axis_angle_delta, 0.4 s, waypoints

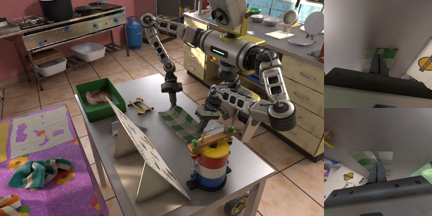R 300 -110 39, 27 57 -78, -96 7 -27, 2. L 317 136 40, 32 -12 -94, 94 -9 33, 2. Base. Camera 920 800 757, -43 -71 -56, -84 53 -4

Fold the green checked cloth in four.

right position: 2.0 -0.1 3.1; rotation: -0.08 0.99 0.10 0.8; gripper: 0.0
left position: 2.2 -0.2 3.2; rotation: -0.97 -0.22 0.01 0.1; gripper: 0.0
base: 0.0 0.0 0.0
